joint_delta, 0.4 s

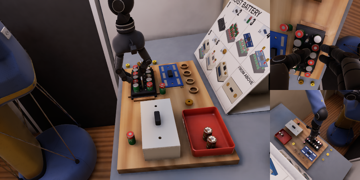R joints -15 122 9 129 -64 18 -22, 526 -500 104, 0 0 -100, -95 31 0, 23, tips 0 -23 176, 15 23 178, -15 22 178. Torso joints 539. Base. Camera 287 -1038 515, 30 71 -64, 86 -50 -15

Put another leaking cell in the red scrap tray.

R519509523479469545799501t500500500i500500500m500501500 B500500500
